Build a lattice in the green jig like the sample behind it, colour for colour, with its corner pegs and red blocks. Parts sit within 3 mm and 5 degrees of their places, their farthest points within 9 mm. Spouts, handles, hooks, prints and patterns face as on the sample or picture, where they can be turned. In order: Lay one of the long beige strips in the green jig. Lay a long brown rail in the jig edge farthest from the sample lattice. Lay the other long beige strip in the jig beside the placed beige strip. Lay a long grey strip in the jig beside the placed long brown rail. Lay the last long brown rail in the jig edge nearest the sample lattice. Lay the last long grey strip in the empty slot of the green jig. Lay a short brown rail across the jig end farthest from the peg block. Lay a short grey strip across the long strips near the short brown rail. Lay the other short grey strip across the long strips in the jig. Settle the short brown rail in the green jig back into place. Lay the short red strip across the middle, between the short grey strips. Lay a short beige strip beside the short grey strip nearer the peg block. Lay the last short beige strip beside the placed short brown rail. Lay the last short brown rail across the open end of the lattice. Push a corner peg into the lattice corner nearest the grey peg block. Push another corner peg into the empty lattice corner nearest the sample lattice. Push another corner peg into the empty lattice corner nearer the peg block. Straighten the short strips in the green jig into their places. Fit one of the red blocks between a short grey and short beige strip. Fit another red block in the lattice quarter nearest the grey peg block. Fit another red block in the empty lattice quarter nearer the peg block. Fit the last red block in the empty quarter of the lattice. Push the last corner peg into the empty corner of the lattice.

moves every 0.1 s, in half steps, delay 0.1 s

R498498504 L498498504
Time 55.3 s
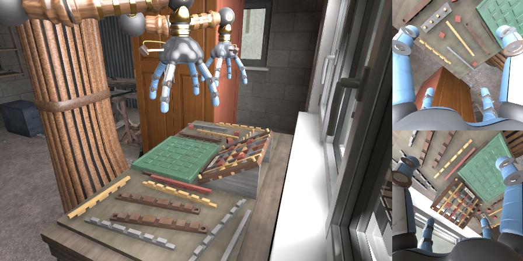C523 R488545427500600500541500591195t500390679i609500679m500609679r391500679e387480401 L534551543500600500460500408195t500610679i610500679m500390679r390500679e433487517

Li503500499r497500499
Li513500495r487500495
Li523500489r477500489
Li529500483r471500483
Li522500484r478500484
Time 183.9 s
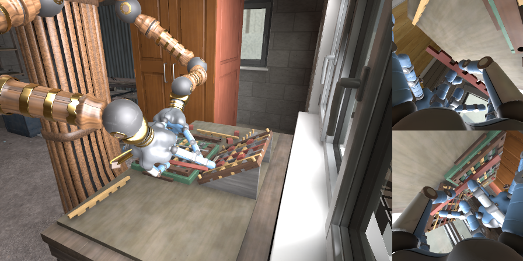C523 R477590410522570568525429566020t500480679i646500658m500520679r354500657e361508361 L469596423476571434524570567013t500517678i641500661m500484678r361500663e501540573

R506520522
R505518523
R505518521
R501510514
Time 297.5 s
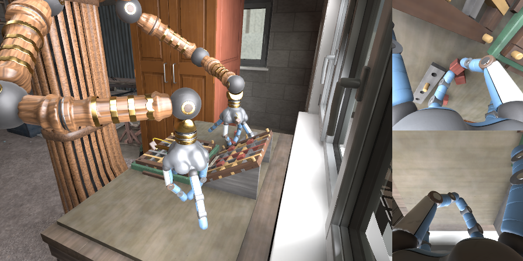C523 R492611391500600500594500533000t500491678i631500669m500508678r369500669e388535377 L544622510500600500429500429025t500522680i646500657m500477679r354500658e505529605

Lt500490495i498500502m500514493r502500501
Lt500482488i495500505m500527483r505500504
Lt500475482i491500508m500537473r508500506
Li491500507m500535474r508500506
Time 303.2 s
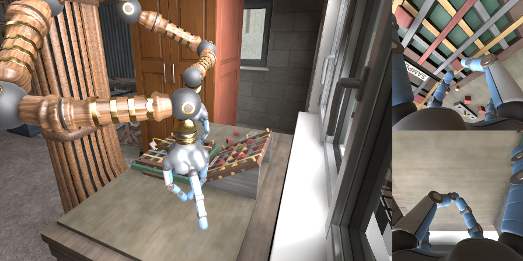C523 R492611391500600500594500533000t500491678i631500669m500508678r369500669e388536377 L497610491501600498410502543029t500524679i641500662m500475678r357500661e514519593

Lt500495500
Rm500496499 Lt500495500m500504500
Lt500495500m500504500
Rm500496498 Lt500495500m500504500
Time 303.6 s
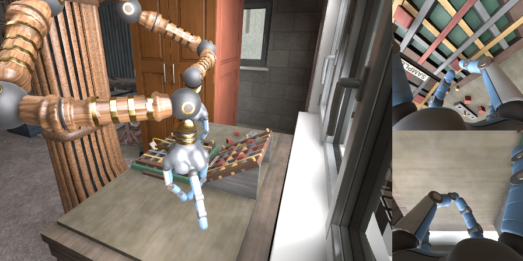C523 R492611391500600500594500533000t500491678i631500669m500508678r369500669e388536377 L497610491501600498410502543018t500518679i646500658m500480679r354500657e514519593

Rt500503499 Lt500495500m500505500
Lt500495500m500505500
Lt500495500m500505500
Rm500497498 Lt500495500m500505500
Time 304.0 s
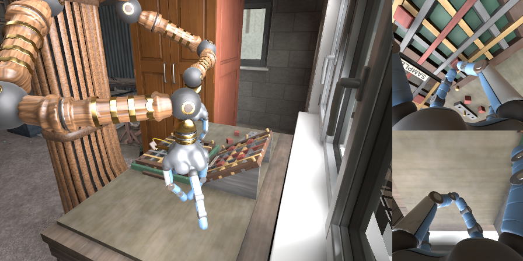C523 R492611391500600500594500533000t500491678i631500669m500507678r369500669e388536377 L497610491501600498410502543007t500511679i646500658m500485679r354500657e514519593

Lt500495500m500505500
Lm500506500
Lm500506500
L499504502t500493496i498500502m500511494r502500502
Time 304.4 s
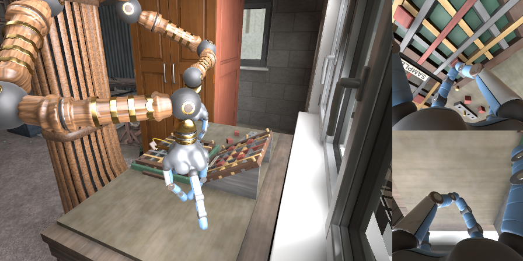C523 R492611391500600500594500533000t500491678i631500669m500508678r369500669e388536377 L497610491501600498410502543000t500507680i646500658m500490680r354500657e514519593

L497510501t500493496i493500506m500510494r507500506
L498512504t500497498m500504497
Rt500502498 L499512506t500489493i496500503m500516490r507500506
L499514506t500480486i495500504m500530478r508500506
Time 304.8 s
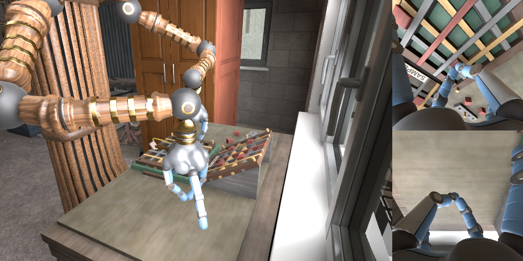C523 R492611391500600500594500533000t500491678i631500669m500508678r369500669e388536377 L497612491501600498410502543000t500506679i639500663m501491679r361500663e513520593

L500516504t500474481i492500506m499537470r508500506
Rt500502499 L497516505i492500506r508500505
L497514505i492500505r508500505
L497502505i493500505r508500505
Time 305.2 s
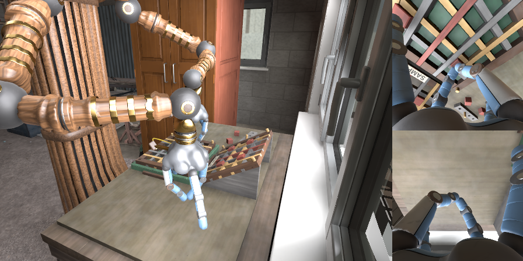C523 R491611391500600500594500533000t500491678i631500669m500507678r369500669e388536377 L497612491502600498410502543000t500505678i632500669m501492678r370500669e513520593

L497490505i493500504r508500505e505490496
L498488504i494500503r508500504
L498490504i498500501r506500503
Li496500502r505500502
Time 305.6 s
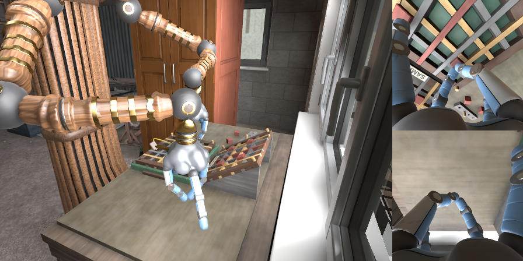C523 R492611391500600500594500533000t500491678i631500669m500507678r369500669e388536377 L497611491501600498410502543000t500505678i623500674m500492678r379500675e514518593

Li495500502r504500502
L501498503t500476483i497500502m500536472r503500501
L510494508500506500500t500486489i506500497m500524481r494500497
L521488516500516500500t500508499i517500490m499500495r481500489
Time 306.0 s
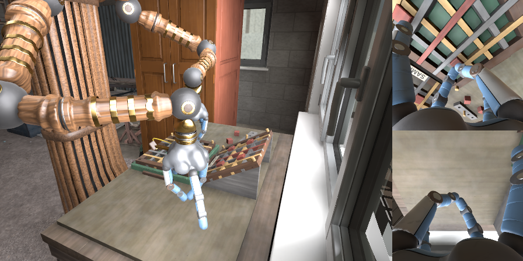C523 R492611391500600500594500533000t500491678i631500669m500507678r369500669e388535377 L497611492501600498410501543000t500505678i621500675m501492678r384500677e514518593

L538486526500524500500t500518501i516500490m499480501r480500488
L553490536502530501500t500521501i518500486r484500489
L564494542502534501500r487500490
L567498544500534500500m500493501r490500492e510460531
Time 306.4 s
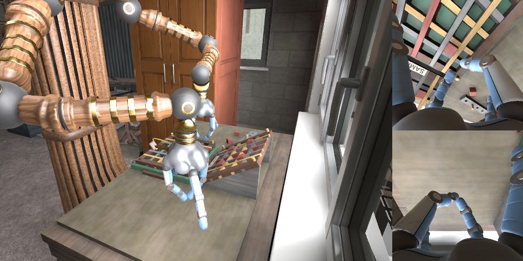C523 R492611391500600500594500533000t500491678i631500669m500507678r369500669e388535377 L509608499500600499422501563032t500526678i641500662m500475679r360500662e516510600

L568498542500534500500e510460528
L568498542500534500500t500500501i505500496e506466526
L565498543500534500500e504470523
L565500543500534500500t500499500i503500497m500501500e503474520
